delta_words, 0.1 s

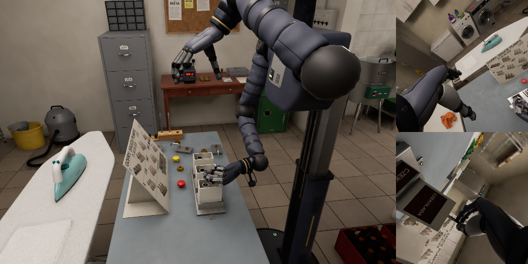R 26 636 854, -95 5 31, -31 1 -95, 4, tips 13 37 125, 23 56 125, 7 56 126, -9 40 59, -20 37 57. L -4 196 713, 0 100 0, 99 0 11, 96, tips 15 12 123, 21 -106 124, 4 -106 125, -13 -107 122, -28 -104 102. Base. Camera 807, -1 46 89, 100 2 0

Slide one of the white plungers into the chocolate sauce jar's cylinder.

R down 2 tipaway 0 open 4t501498500i500503500m500503500r500500499l500501499 L left 1 B500500500
